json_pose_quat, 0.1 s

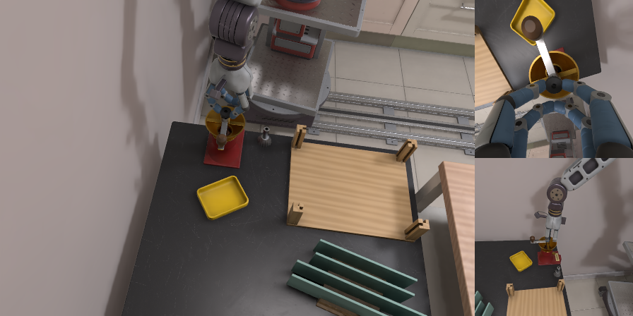R 810 -60 184, 0 0 -100, -13 -99 0, 20, tips 18 -17 146, 18 19 146, -18 5 141, -18 -5 141. Base. Camera 1398 95 929, -52 -11 -85, -29 96 6
{"arm": {"position": [0.810, -0.060, 0.184], "rotation": [0.001, -0.998, 0.063, 0.001], "gripper": 0.020, "thumb": [0.018, -0.017, 0.146], "index": [0.018, 0.019, 0.146], "middle": [-0.018, 0.005, 0.141], "ring": [-0.018, -0.005, 0.141]}, "base": [0.000, 0.000, 0.000]}

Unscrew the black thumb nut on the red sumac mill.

{"arm": {"position": [0.812, -0.069, 0.185], "rotation": [0.002, -0.980, -0.197, -0.003], "gripper": 0.005, "thumb": [0.018, 0.016, 0.127], "index": [0.018, -0.025, 0.119], "middle": [-0.018, -0.023, 0.122], "ring": [-0.018, 0.023, 0.122]}}
